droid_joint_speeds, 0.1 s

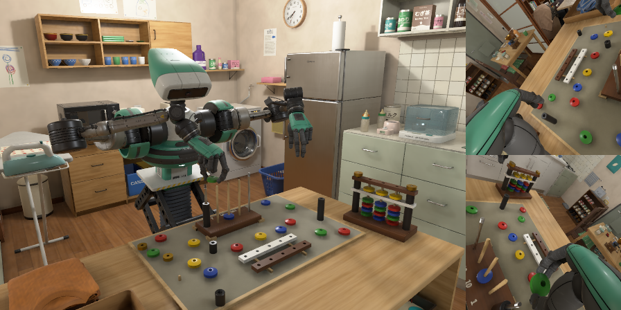R joints 117 57 -89 122 85 -67 36, 473 -95 214, 0 1 -100, 84 54 1, 31, tips 15 23 124, 24 68 125, 6 70 125, -10 42 56, -22 42 51. L joints 113 80 -80 117 97 -73 10, 473 267 243, 0 0 -100, -87 49 0, 96, tips 15 12 123, 24 -105 124, 6 -106 125, -10 -40 67, -21 -39 59. Torso joints 206. Base. Camera 1298 -607 557, -78 56 -27, 59 81 -2

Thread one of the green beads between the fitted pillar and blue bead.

[-0.06, -0.12, -0.03, 0.30, -0.26, 0.01, 0.42, 0.83, 0.000, 0.000, 0.000, 0.000, 0.000, 0.000, 0.000, 0.000, 0.000, 0.000, 0.000, 0.000, 0.000, 0.000, 0.000, 0.00, -0.02, 0.00, -0.01, -0.01, 0.00, 0.01, 0.00, 0.000, 0.000, 0.000, 0.000, 0.000, 0.000, 0.000, 0.000, 0.000, 0.000, 0.000, 0.000, 0.000, 0.000, 0.000, -0.001, 0.000, 0.000, 0.00]
